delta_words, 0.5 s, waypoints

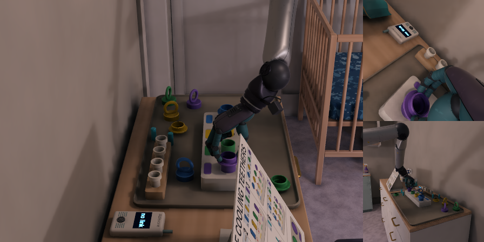R 94 749 1167, -3 100 -1, -98 -3 -17, 39, tips 14 18 124, 24 72 125, 6 73 125, -10 43 56, -22 42 51. Base. Camera 839, -2 48 87, 100 4 0

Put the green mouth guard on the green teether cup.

R right 39 up 36 near 10 tipright 1 open 17t501492500i500511500m500510500r500497510l500499507 B500500500
